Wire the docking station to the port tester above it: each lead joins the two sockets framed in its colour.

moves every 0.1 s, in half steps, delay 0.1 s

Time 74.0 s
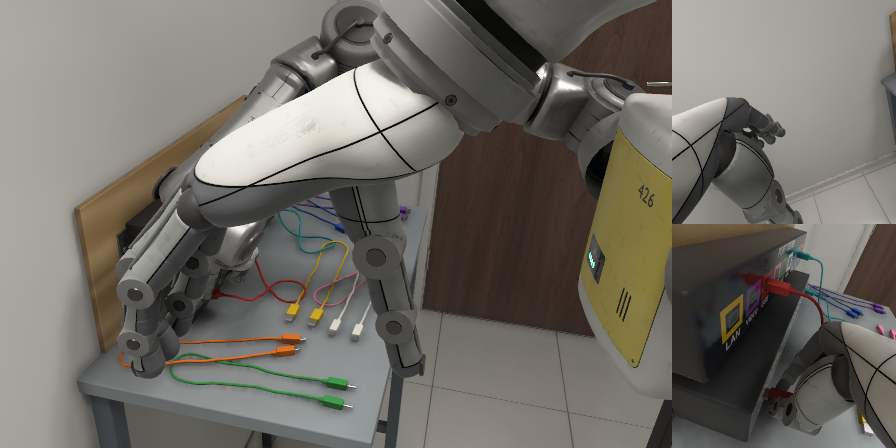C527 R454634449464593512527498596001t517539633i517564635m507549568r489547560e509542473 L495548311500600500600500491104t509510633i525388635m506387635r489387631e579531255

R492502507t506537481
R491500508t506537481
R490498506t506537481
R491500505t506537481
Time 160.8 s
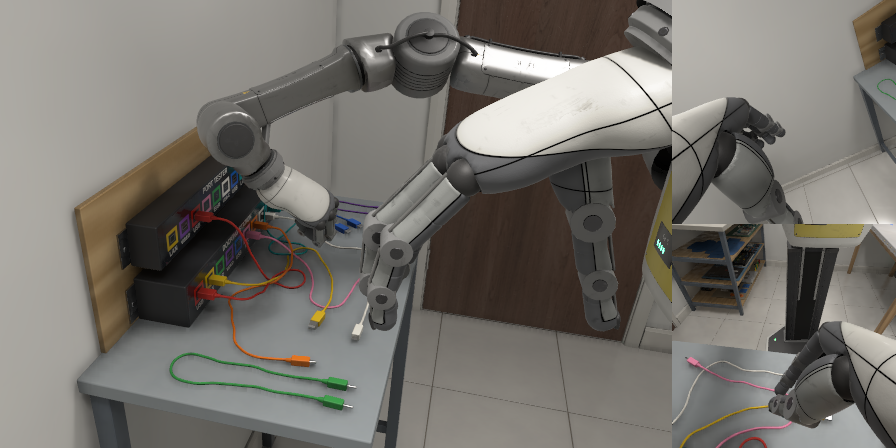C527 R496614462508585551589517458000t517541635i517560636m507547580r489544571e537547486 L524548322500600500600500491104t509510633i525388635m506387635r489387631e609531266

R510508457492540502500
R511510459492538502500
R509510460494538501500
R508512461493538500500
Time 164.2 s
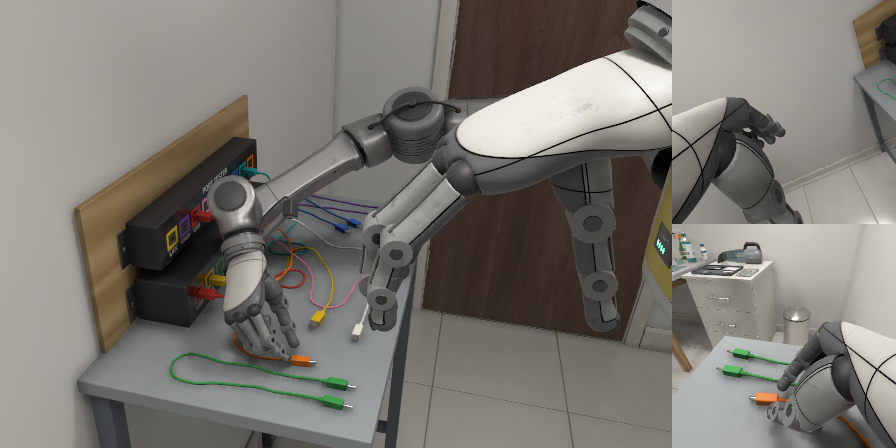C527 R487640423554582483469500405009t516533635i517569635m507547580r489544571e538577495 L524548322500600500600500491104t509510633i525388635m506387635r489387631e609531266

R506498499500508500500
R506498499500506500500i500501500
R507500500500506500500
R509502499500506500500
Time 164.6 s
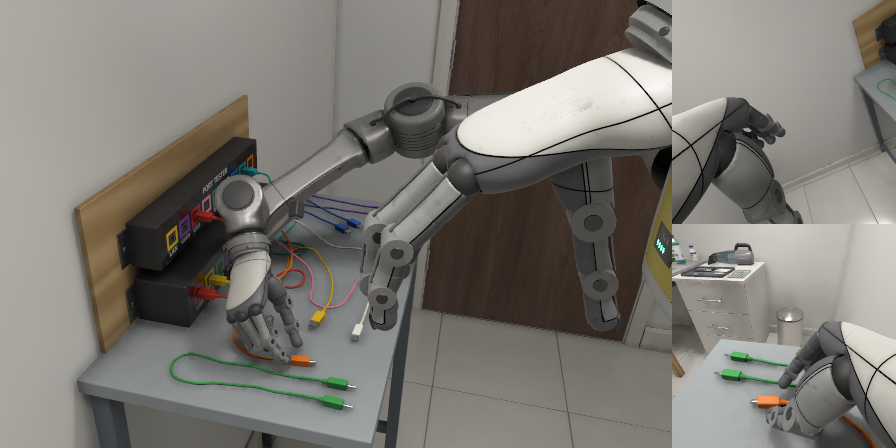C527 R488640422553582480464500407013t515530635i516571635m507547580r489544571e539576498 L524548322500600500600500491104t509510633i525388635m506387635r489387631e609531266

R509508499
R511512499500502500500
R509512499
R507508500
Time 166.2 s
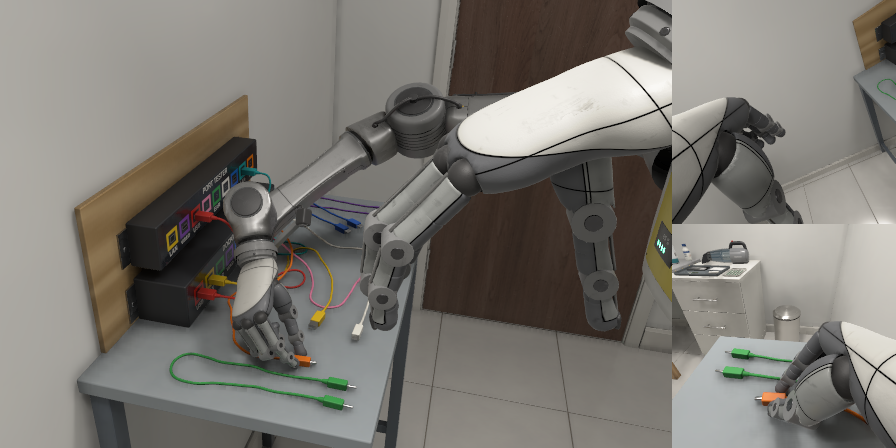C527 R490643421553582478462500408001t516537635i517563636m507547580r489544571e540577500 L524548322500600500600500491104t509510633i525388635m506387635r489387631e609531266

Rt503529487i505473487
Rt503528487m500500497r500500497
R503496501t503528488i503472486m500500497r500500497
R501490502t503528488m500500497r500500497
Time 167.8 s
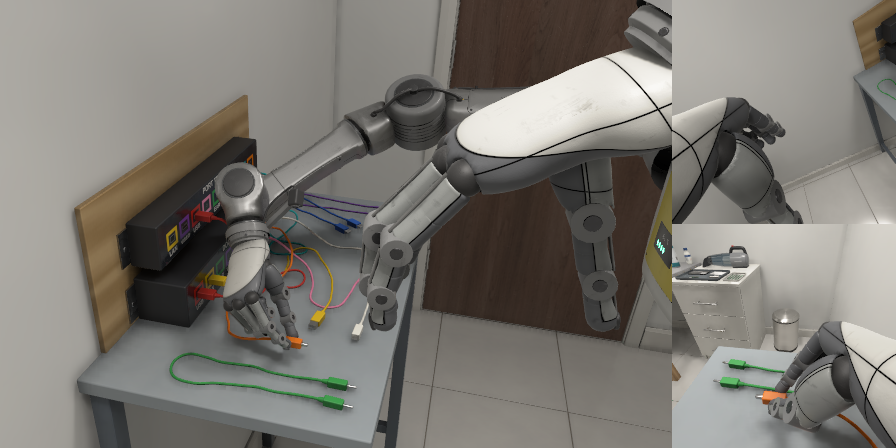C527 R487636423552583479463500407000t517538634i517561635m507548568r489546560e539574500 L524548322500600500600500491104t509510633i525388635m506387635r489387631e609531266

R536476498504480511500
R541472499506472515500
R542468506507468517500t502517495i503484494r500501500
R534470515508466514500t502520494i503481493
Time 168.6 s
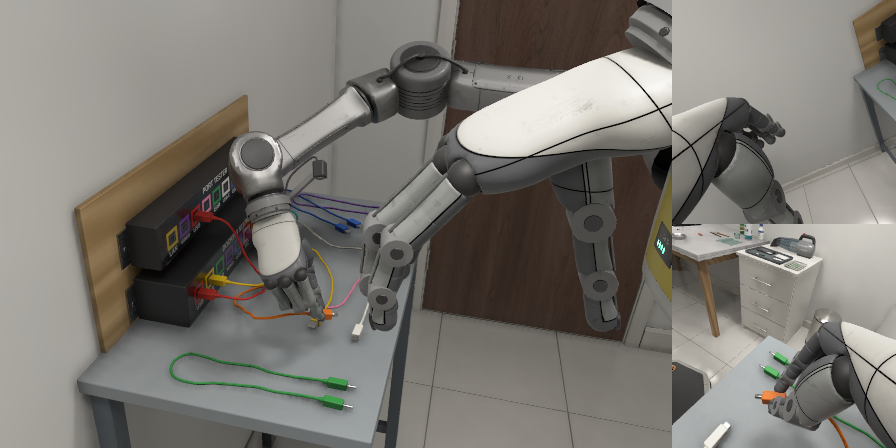C527 R498626429540592506502506400000t517539634i517561635m507548568r489547560e539560502 L524548322500600500600500491104t509510633i525388635m506387635r489387631e609531266

R508476542510462506500t503528488
R506476543512462505500t503528488
R504478544511462503500t504528488
R501480546512464500500t504528488
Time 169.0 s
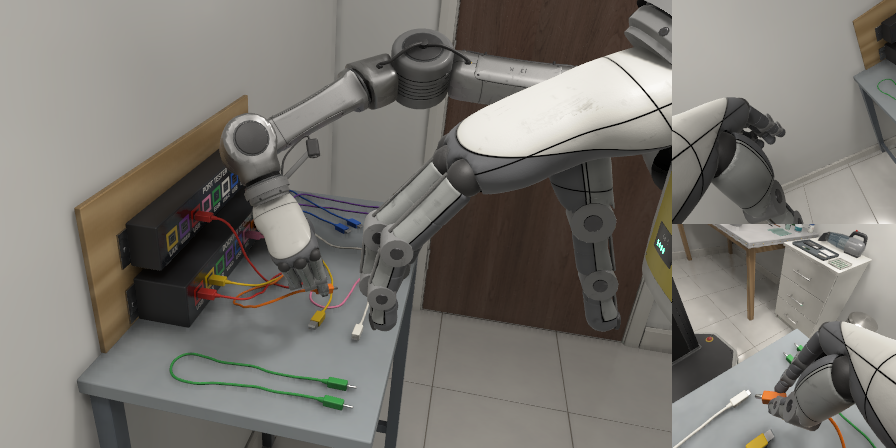C527 R498622438532592523528514405000t517539634i518561636m507548568r489547560e539555499 L524548322500600500600500491104t509510633i525388635m506387635r489387631e609531266

R499482547511462499500t504528488
R497482548512462498500t504528488
R497482548511462496500t504528488
R498484549511462496500t504528488
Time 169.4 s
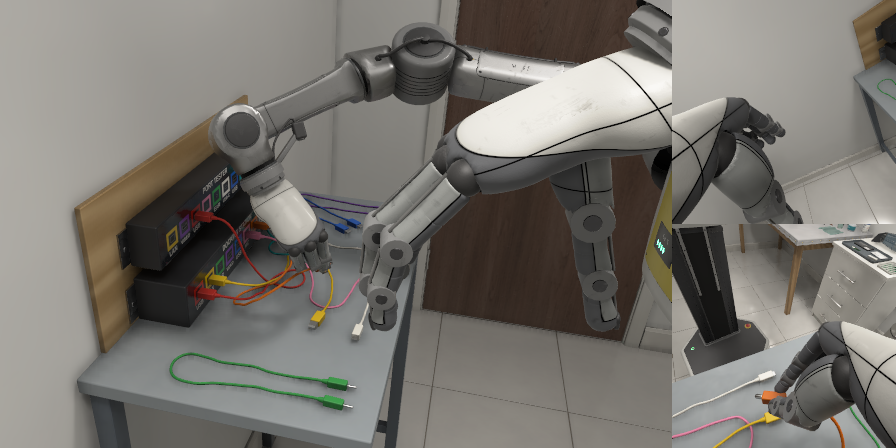C527 R497618448524590537552520417000t517539634i518561636m507548568r489547560e538552495 L524548322500600500600500491104t509510633i525388635m506387635r489387631e609531266

R498484549512462498500t504528488
R497484550512462498500t504528488
R498484549512462498500t504528488
R499486551511462496500t504528488
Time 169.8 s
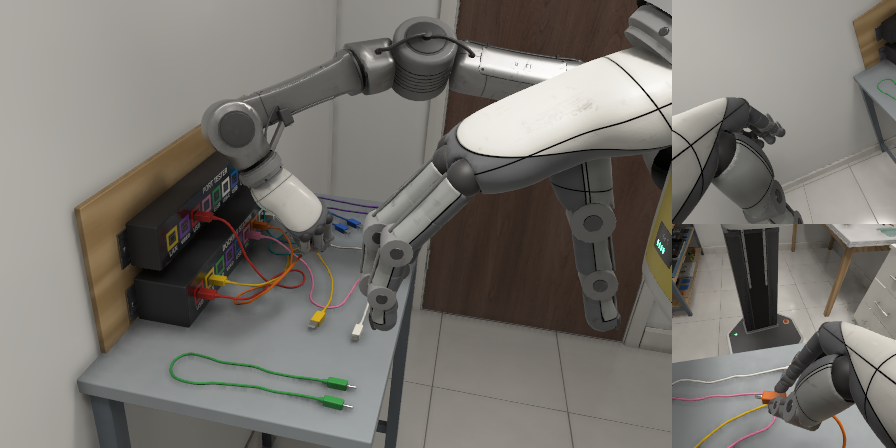C527 R496615458514586549573524436000t517539634i518561636m507548568r489547560e537549491 L524548322500600500600500491104t509510633i525388635m506387635r489387631e609531266

R499486551511462496500t504528488
R499488551512462498500t504528488
R499486551511462499500t504528488
R499486551511462499500t504528488
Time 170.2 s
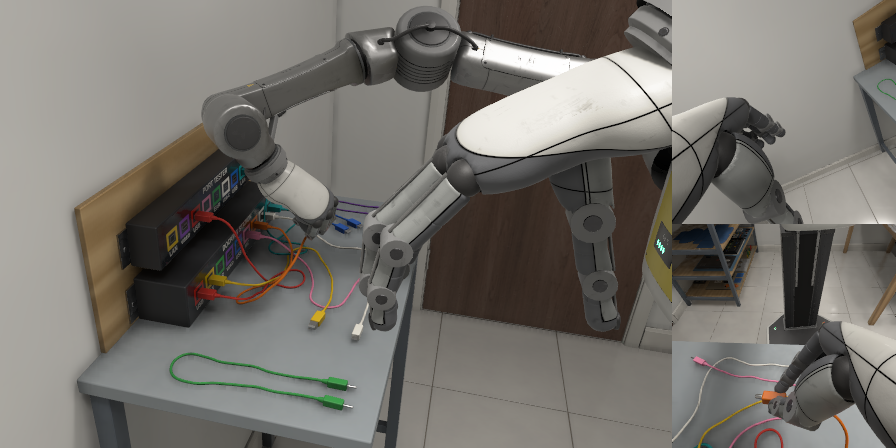C527 R495612469502582557587527460000t517539634i518561636m507548568r489547560e538545490 L524548322500600500600500491104t509510633i525388635m506387635r489387631e609531266

R500488553511464496500t504528488
R499488554511464496500t504528488
R499488554512462498500t504528488
R499488554511462499500t504528488
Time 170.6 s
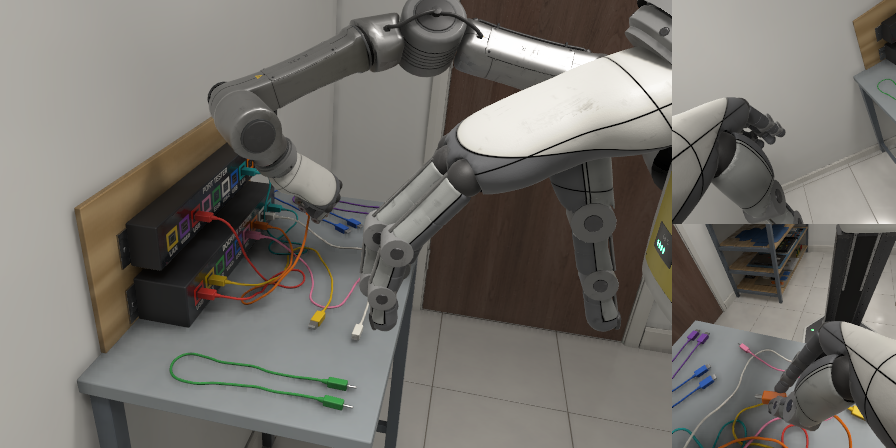C527 R493610480488578562595527486000t517539634i518561636m507548568r489547560e540540492 L524548322500600500600500491104t509510633i525388635m506387635r489387631e609531266

R499488554510462497500t504528488
R498490552510464494500t504525490i504475489m500501500
R494490554509464492500t504527489i505474487e510478510
R491490556507464492500t504528488i505472486e511478512
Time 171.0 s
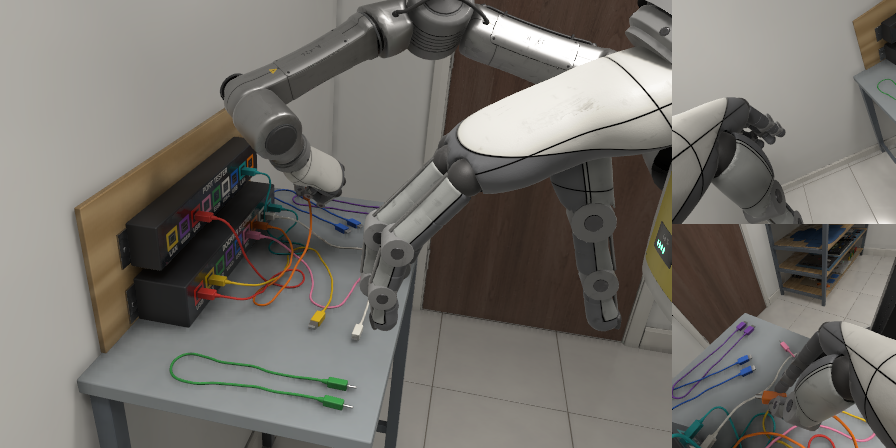C527 R492608490473574562596524514000t517539634i518561636m507549568r489547560e542534496 L524548322500600500600500491104t509510633i525388635m506387635r489387631e609531266

R489490557506464490500t504528488
R486490556505464488500t504528488
R486490556506464487500t504528488i505473487
R487490558505464488500t504525490i505476489
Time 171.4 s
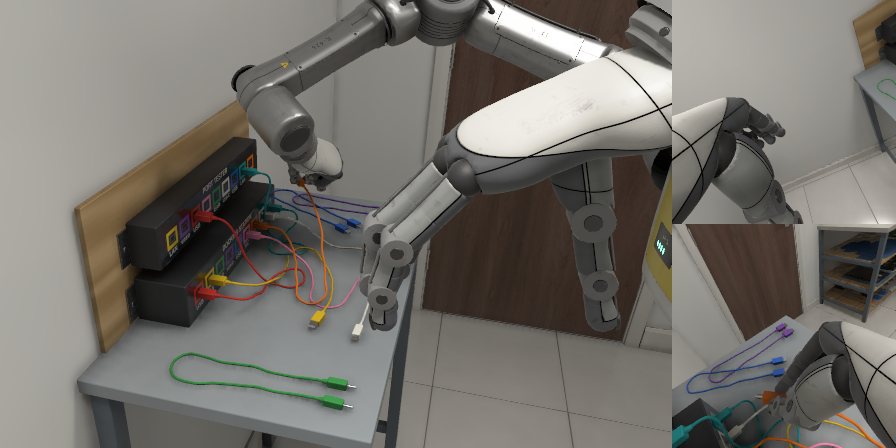C527 R488606502463574556591515540000t517539634i517561635m507549568r489547560e545529500 L524548322500600500600500491104t509510633i525388635m506387635r489387631e609531266

R487492558505464488500t504527489i505474488
R489494557503462489500t504525490i505476489
R489496557503462489500t504527489i505474488
R489496557502464492500t504528488i505473487
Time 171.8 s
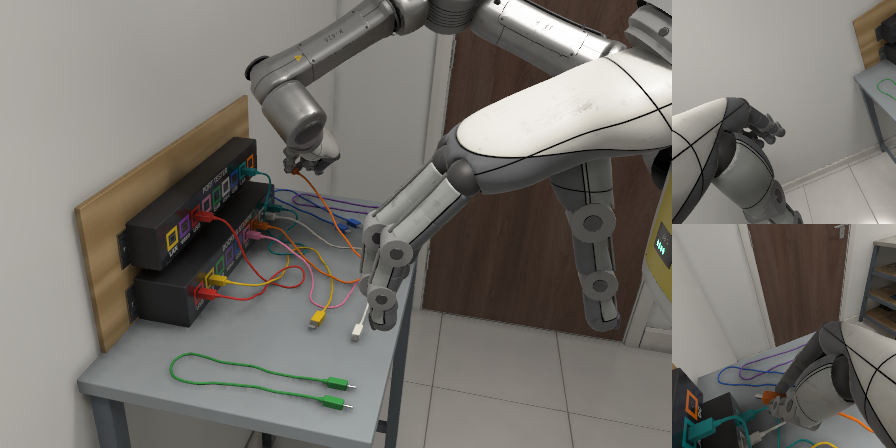C527 R485605513456576547578506563000t517539634i517561635m507549568r489547560e549525506 L524548322500600500600500491104t509510633i525388635m506387635r489387631e609531266

R487498558502464492500t504528488
R486500556501462490500t504528488
R487504554501462490500t504528488e525508552
R483510547500464493500t504528488
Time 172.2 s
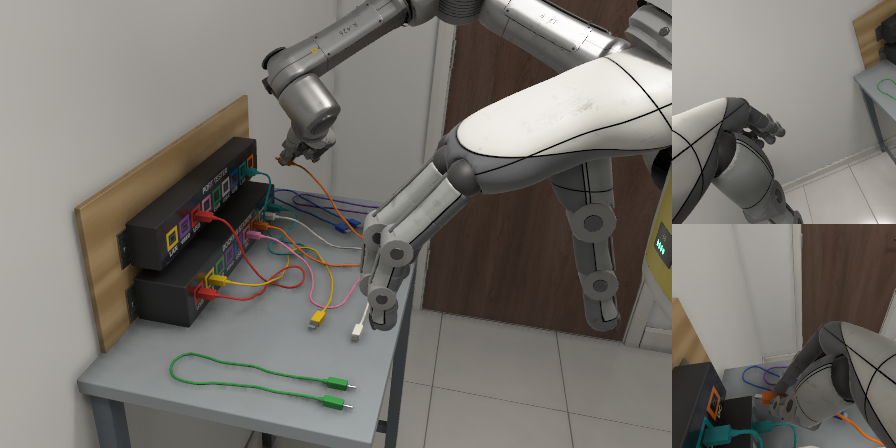C527 R481605524450579535559500581000t517539634i518561636m507549568r489547560e555522515 L524548322500600500600500491104t509510633i525388635m506387635r489387631e609531266

R481518539500466496500t504528488
R476520527500474496500t504528488
R474520519500482496500t504528488
R475514512499490498500
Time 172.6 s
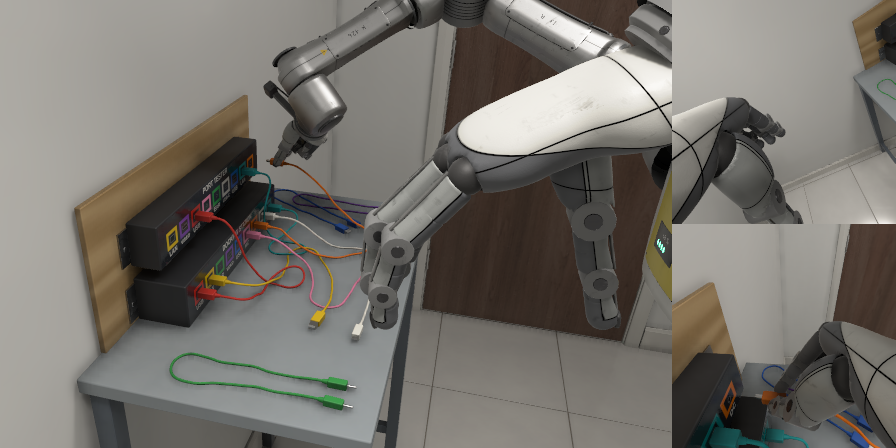C527 R476609531448582525540498592000t517539634i518561636m507549568r489547560e559525523 L524548322500600500600500491104t509510633i525388635m506387635r489387631e609531266

R477506508
R484500504t504525490i504476489
R492500502t503517494i502483493m500500499r500500499
Rt503513496i502487495
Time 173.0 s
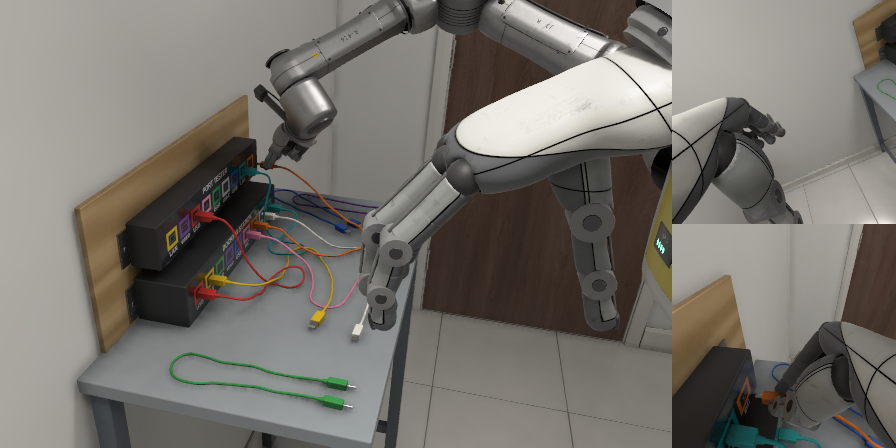C527 R471611532447582523537498593000t517539634i517561635m507549568r489547560e557527522 L524548322500600500600500491104t509510633i525388635m506387635r489387631e609531266

R501498502501498502500
hold
Rm500500501r500500501
hold
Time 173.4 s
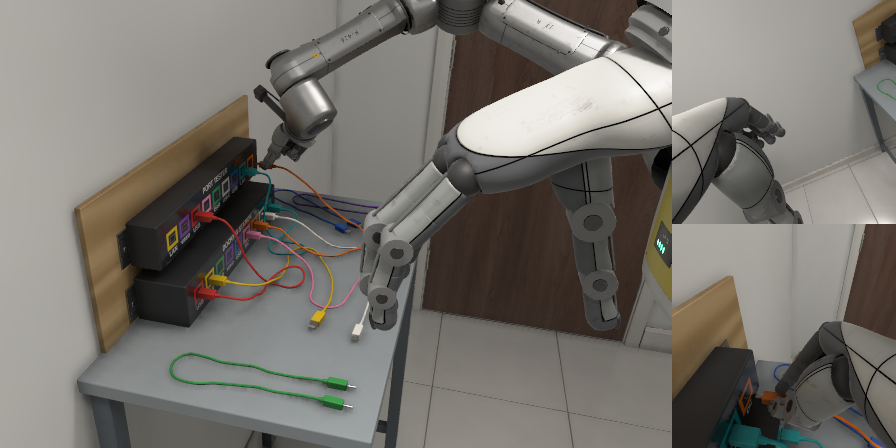C527 R471611532447581523536498593001t516538635i517561635m507549567r489547560e557527522 L524548322500600500600500491104t509510633i525388635m506387635r489387631e609531266

R497498502499498498500
R490498503499496498500
R487498505
R489498504
R490498503
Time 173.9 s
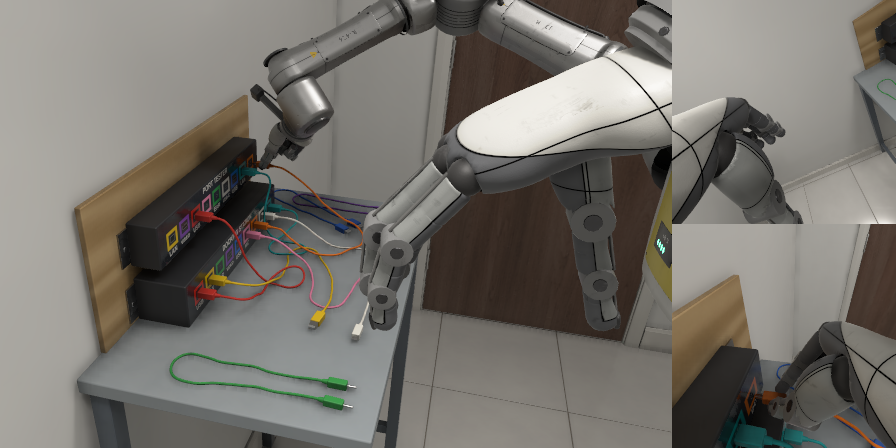C527 R469611532447582521535498594001t517538635i517561635m507549568r489547560e557528522 L524548322500600500600500491104t509510633i525388635m506387635r489387631e609531266

R493498504
hold
Rt503517494i503484494
R499502503t503519493i503481493
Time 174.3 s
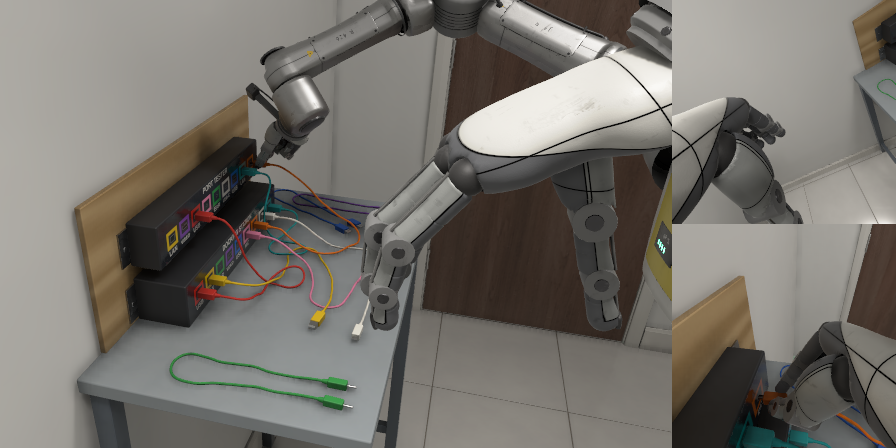C527 R468610533447582521535498594001t517538635i517561635m507549568r489547560e556529522 L524548322500600500600500491104t509510633i525388635m506387635r489387631e609531266

Rt504522492i504479491
R499500503t504524490i505476489
Rt504527489i505473487
Rt505528488i504472486
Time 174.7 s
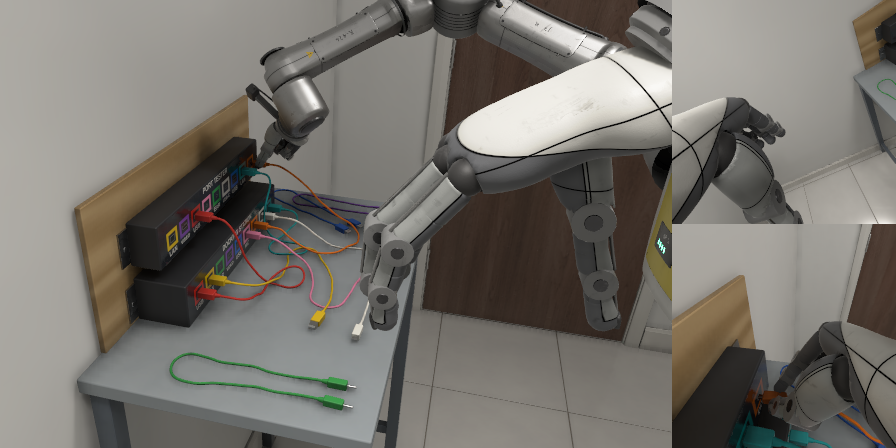C527 R467611533447582521535498594000t517539634i519561636m507549568r489547560e556529522 L524548322500600500600500491104t509510633i525388635m506387635r489387631e609531266

Rt505528488
Rt505529487i506472486
Rt506539480i508462478
Rt507540478i509461476
R498500504t507540478
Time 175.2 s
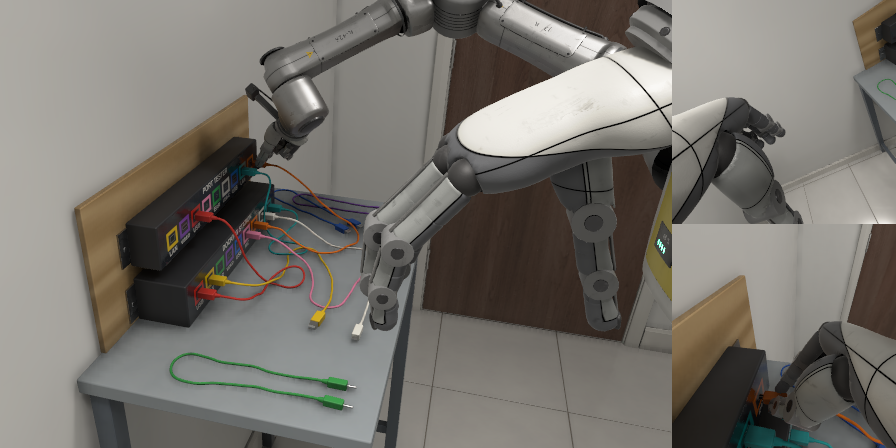C527 R467611533447582521535498594000t517540634i517561635m507549568r489547560e556529521 L524548322500600500600500491104t509510633i525388635m506387635r489387631e609531266

R491502505t507540478
R490502506t506539479i509460476
R487504505t506539479
Rt506539479
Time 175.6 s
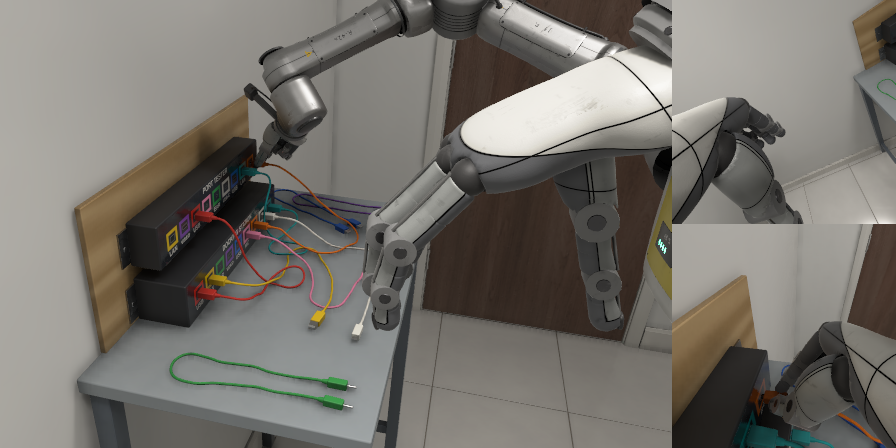C527 R467611533447582521535498594000t517541634i517562635m507549568r489547560e555530521 L524548322500600500600500491104t509510633i525388635m506387635r489387631e609531266

R491506508t506539479
R493504508t506539479
R492502509t506539479
R489502509t506539479
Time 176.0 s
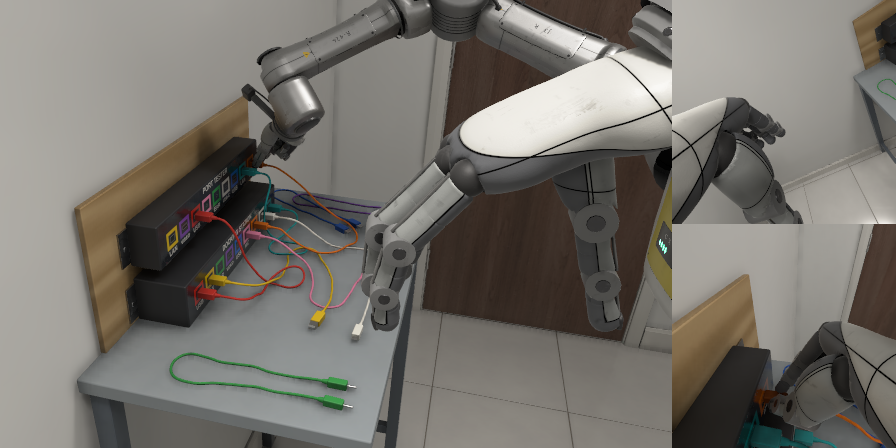C527 R466611533447582521535498594000t517540634i517562635m507549568r489547560e555531521 L524548322500600500600500491104t509510633i525388635m506387635r489387631e609531266

R486502508t506539479
R484502509t505540478
Rt505540478
Rt505540478
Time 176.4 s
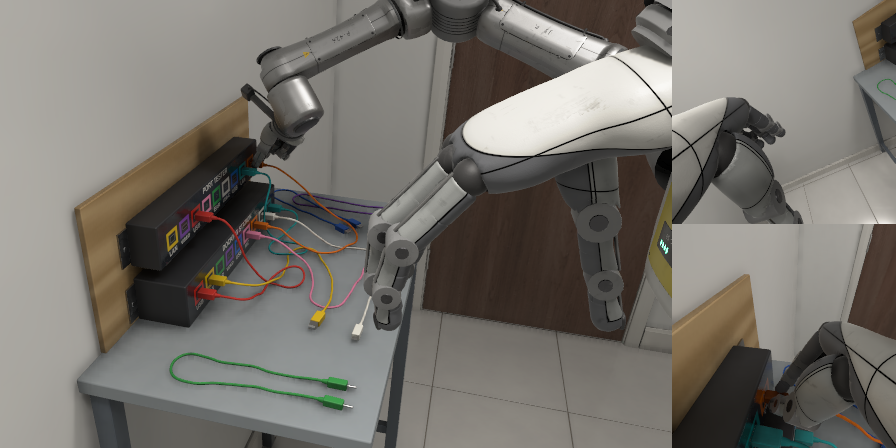C527 R465611533447582521535498594000t517541634i517562635m507549568r489547560e554531520 L524548322500600500600500491104t509510633i525388635m506387635r489387631e608531266

Rt505540478
Rt505540478
R496502505t505540478
R510500501500500500500t505540478
R512500500t505539478i509460476
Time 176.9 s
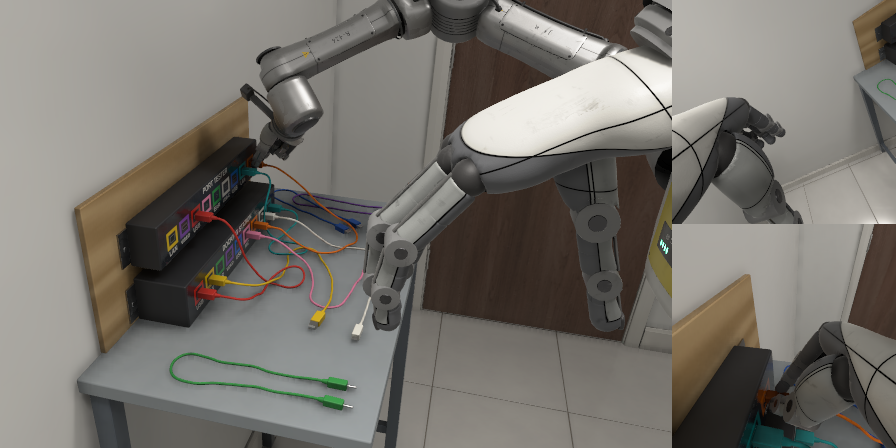C527 R465611533447582521535498594000t517541634i517562635m507549568r489547560e554531520 L524548322500600500600500491104t509510633i525388635m506387635r489387631e608531266

Rt505539479
R509498500t505537480i508462478
Rt505539479i509460476
Rt505536481i508463479
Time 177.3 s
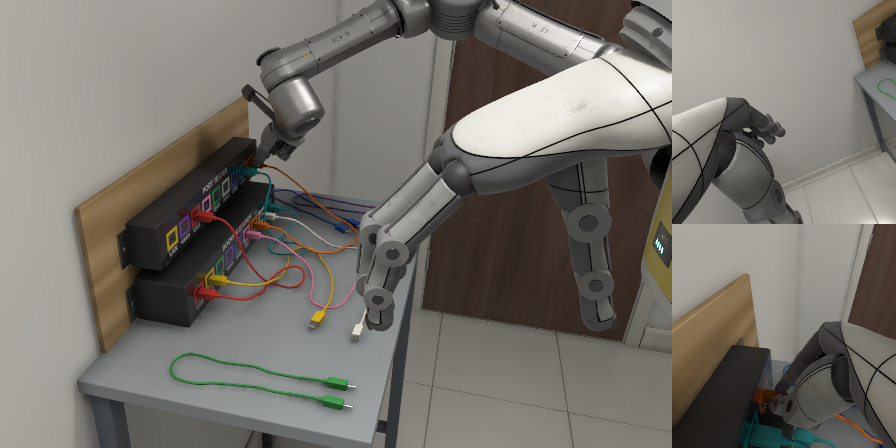C527 R466611533447582521534498594000t517541634i517562636m507549568r489547560e555530521 L523548322500600500600500491104t509510633i525388635m506387635r489387631e609531266

R505498501t502517494i503482493
R501498502t500499500i499500500
R504494500i500501500
R512490498i500501500
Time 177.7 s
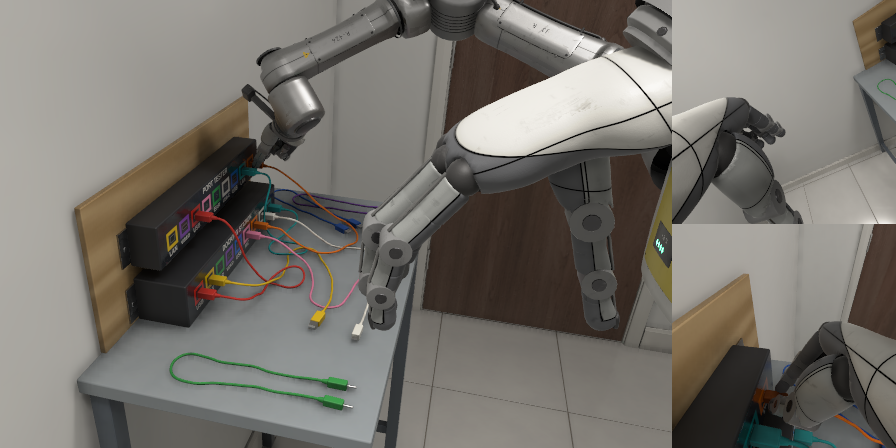C527 R466611533447582521535498594000t517539634i517562636m507549568r489547560e555530521 L524548322500600500600500491104t509510633i525388635m506387635r489387631e609531266

R520482495498502501500t500500499
R525474495t500501500i500497499m500498506r500498505
R527472494499506503500t501513496i502485495m500498510r500497509
R530476492500512504500t503525490i505474488m500499506r500498506
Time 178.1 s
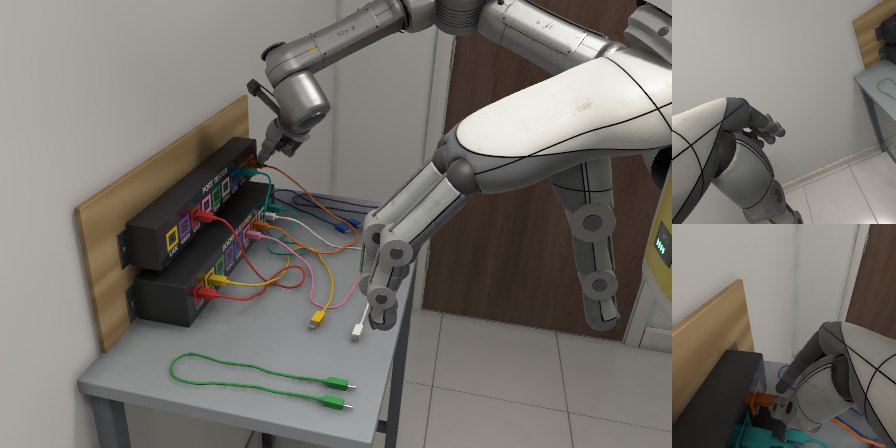C527 R469608532447582521535499594001t517539634i517563636m507548569r489546561e557527522 L524548322500600500600500491104t509510633i525388635m506387635r489387631e609531266

R531486494501520506500t500498501i500501501m500500507r500499506
R529494495501528506500t499498502i499502502
R529500495500534504500t500499502
R529500495500538504500t500502501i500497501r500500501
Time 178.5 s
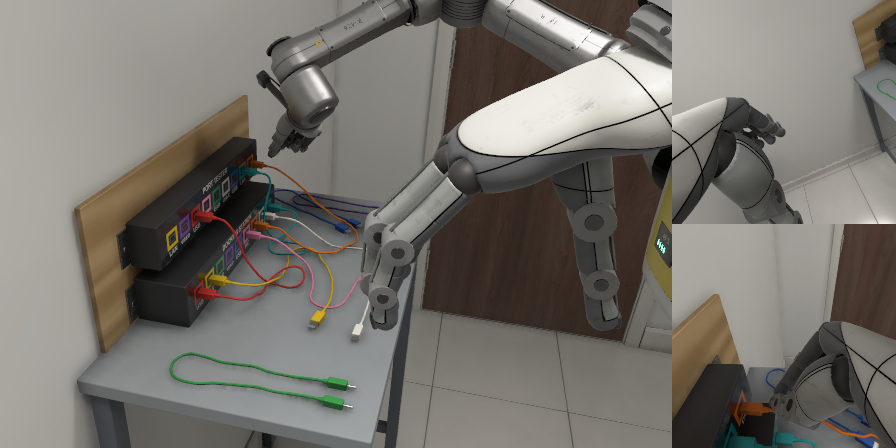C527 R475605530447580528547500588000t517542634i518558635m507547579r489543570e558525522 L524548322500600500600500491104t509510633i525388635m506387635r489387631e609531266

R529500495499538505500t501504499i501495499
R530502497497538506500t502519493i504480492m500500498r500500498
R530504497497538506500t504532484i507468483m500500496r500500497
R530506497497538506500t502523490i504477489r500500497
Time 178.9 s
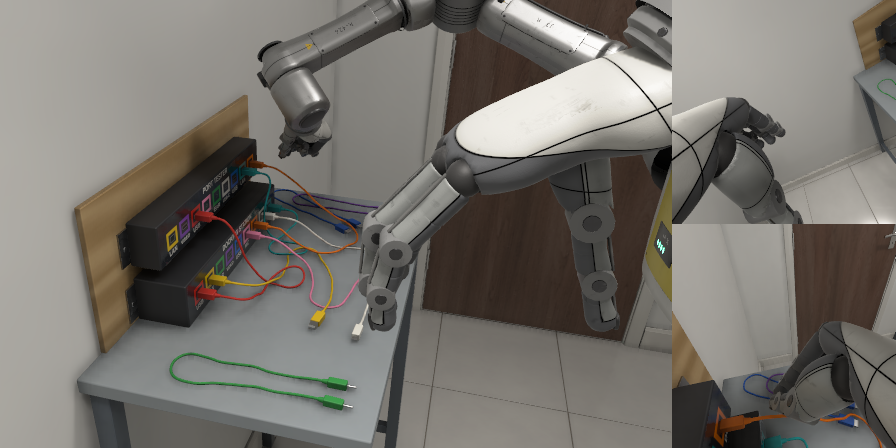C527 R481605530453578541569503572000t517544634i518556635m507547580r489543571e555527519 L524548322500600500600500491104t509510633i525388635m506387635r489387631e609531266

R530506497498538508500t503513495i503487495m500500497r500500497e485514486
R531504498498538508500t501503498i501496498m500500497r500500497
R529504497497538506500t500501499i499499499m500500497r500500497
R529506497496538505500m500500497r500501497
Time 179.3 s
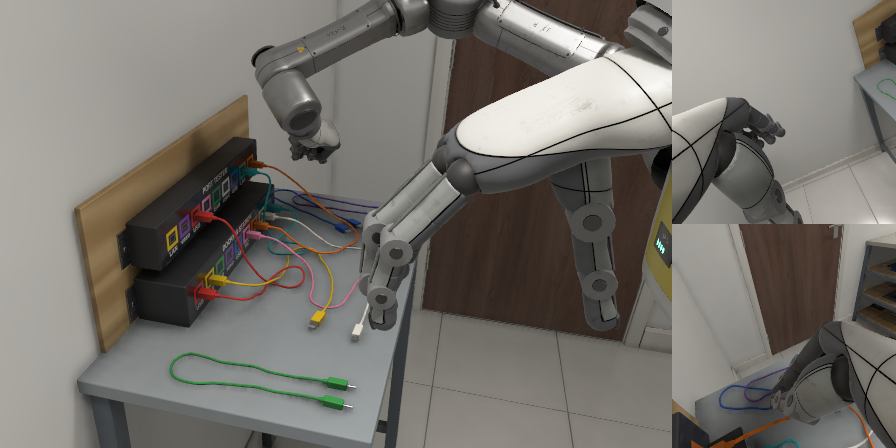C527 R487606529461576552586509551000t518545634i520556636m507547575r489543567e553529517 L524548322500600500600500491104t509510633i525388635m506387635r489387631e609531266

R527506498496538505500m500500497
R525506499496538505500m500500499
R523506500493538504500r500501501
R524508502493538504500m500500501r500500501
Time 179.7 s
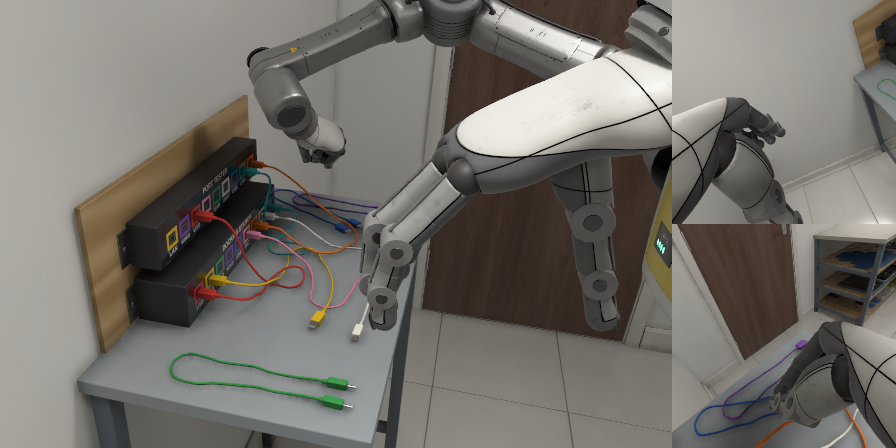C527 R492607528474577558596513526000t517544634i518557635m507547572r489544564e552532517 L524548322500600500600500491104t509510633i525388635m506387635r489387631e609531266

R524506502493538504500r500500501
R523506500495536503500m500500501
R522508501494536501500
R522508501494538501500
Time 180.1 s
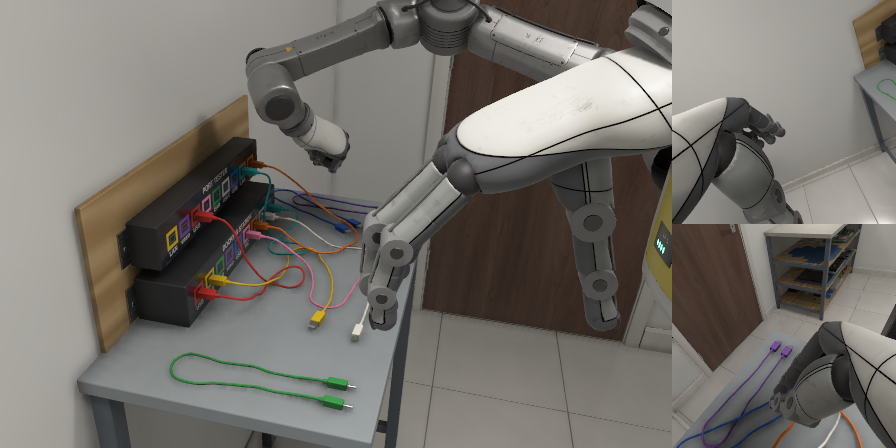C527 R497609528488579560599516499000t517544634i518557635m507547573r489545565e551537519 L524548322500600500600500491104t509510633i525388635m506387635r489387631e609531266

R522508501492538502500
R520508502492538502500
R523508503492538502500
R522508506494538501500
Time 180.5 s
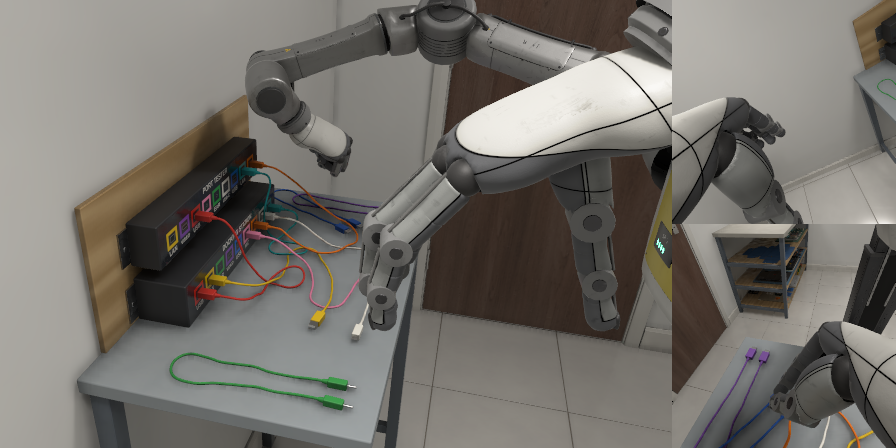C527 R502611528503582557594516471000t517544634i518557635m507547573r489545565e552541522 L524548322500600500600500491104t509510633i525388635m506387635r489387631e609531266

R521508504494538501500
R520510502494538501500
R523510503494538501500
R523510503492538502500
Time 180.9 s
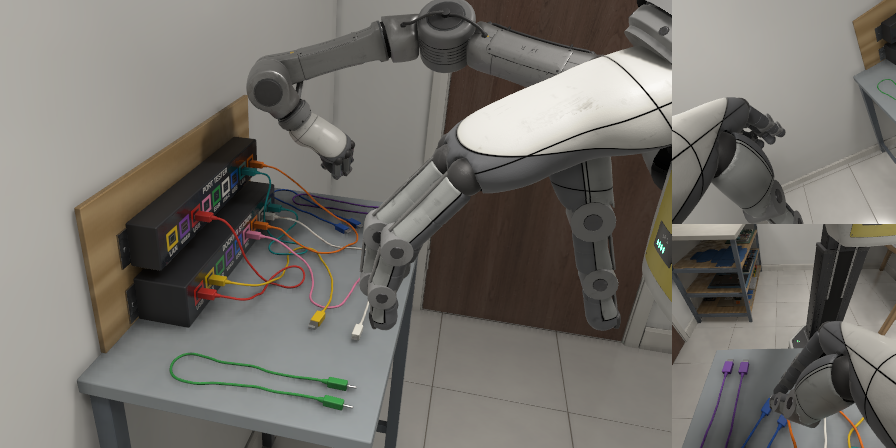C527 R506613528517584551583516446000t517544634i518557635m507547573r489545565e553546526 L524548322500600500600500491104t509510633i525388635m506387635r489387631e609531266

R523510503493538504500
R522510506493538504500
R521512504494538501500
R521512504494538501500
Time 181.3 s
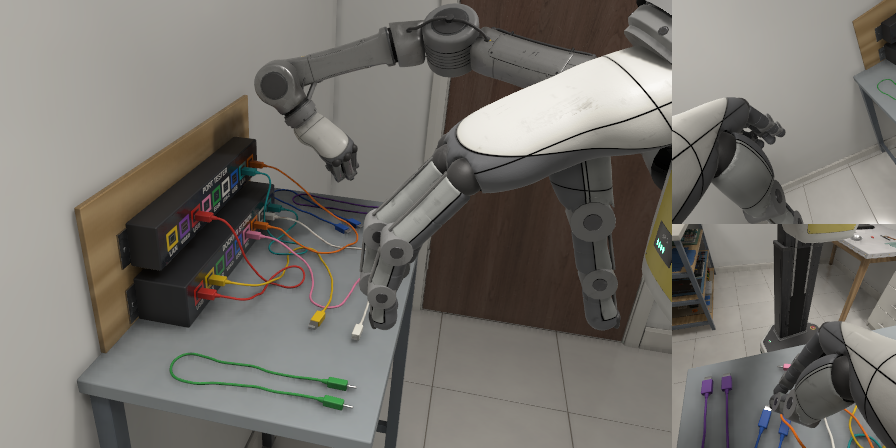C527 R511615529528587541565514425000t517544634i518557635m507547573r489545565e558549533 L524548322500600500600500491104t509510633i525388635m506387635r489387631e609531266

R519512505494536501500e518512524
R516512507492538502500
R508514509493538500500
R502516512495538499500
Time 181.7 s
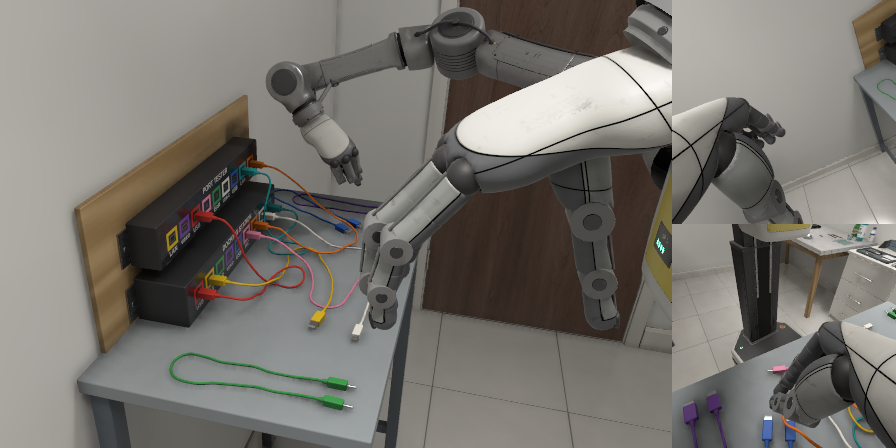C527 R514618529537589528542511410000t517544634i518557635m507547573r489545565e563551539 L524548322500600500600500491104t509510633i525388635m506387635r489387631e609531266

R493516516495538499500
R488516519495538499500
R485516518495538496500
R485516518495538496500
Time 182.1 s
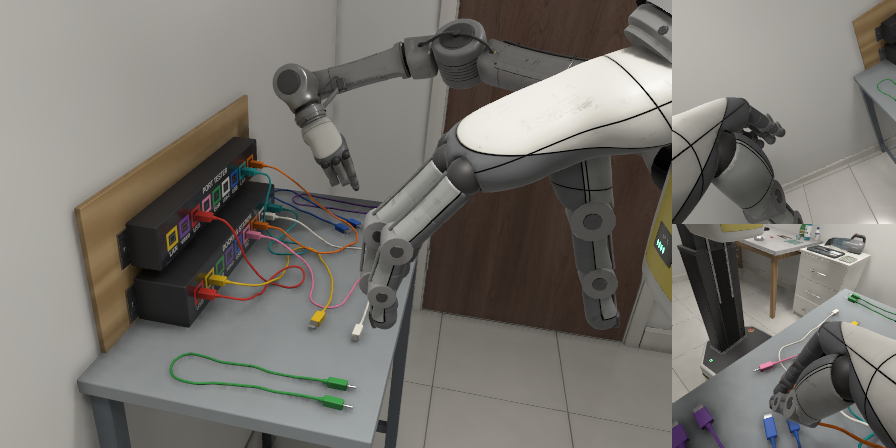C527 R513622531544589513516506401000t517544634i518557635m507547573r489545565e564557542 L524548322500600500600500491104t509510633i525388635m506387635r489387631e609531266

R483518519495538496500
R483518519495536496500i501497499
R485518518497536495500
R485516518498538497500
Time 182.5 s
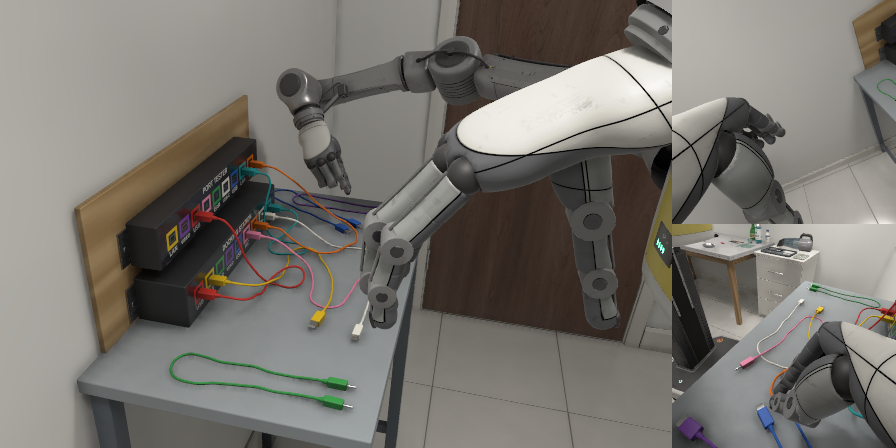C527 R509625535549587497489503401000t517544634i518557635m507547573r489545565e564565541 L524548322500600500600500491104t509510633i525388635m506387635r489387631e609531266

R485516518496538498500
R487516517496538498500
R487518517495538496500
R487518517495538496500
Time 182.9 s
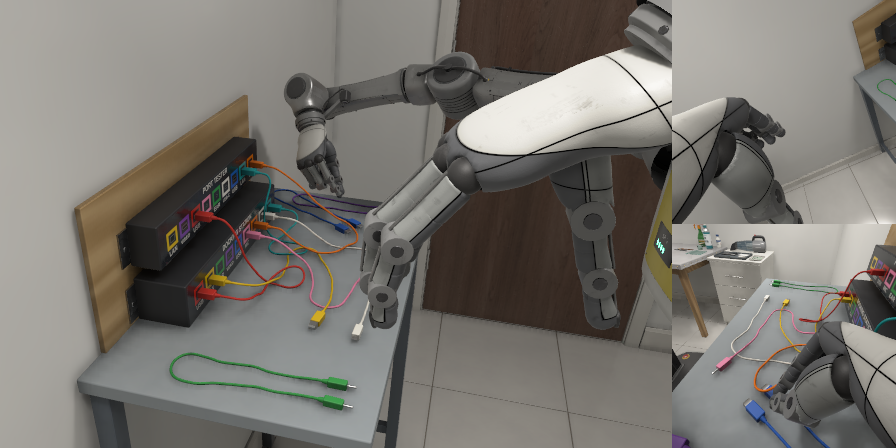C527 R506629538549585481463501407000t517544634i518557635m507547573r489545565e565572542 L524548322500600500600500491104t509510633i525388635m506387635r489387631e609531266

R487518517495538496500
R488516516496536498500
R493518511498530497500
R500520504499522498500
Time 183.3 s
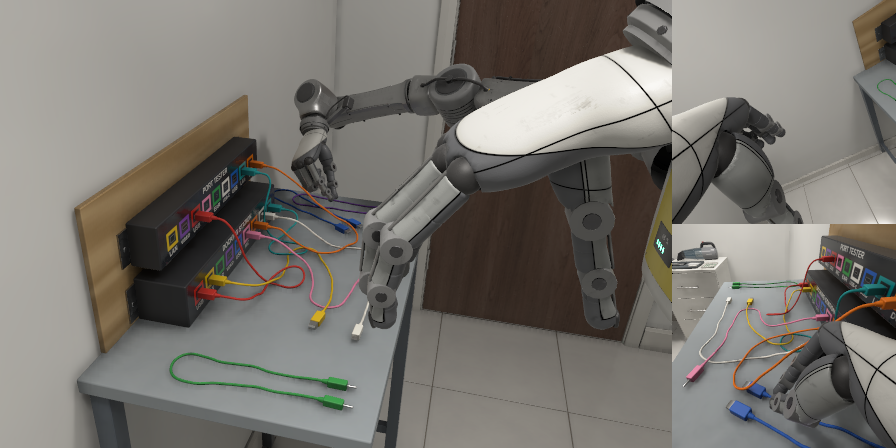C527 R502633541545583466439500421000t517544634i518557635m507547573r489545565e567578544 L524548322500600500600500491104t509510633i525388635m506387635r489387631e609531266

R503512501500514500500
hold
R502498499
hold
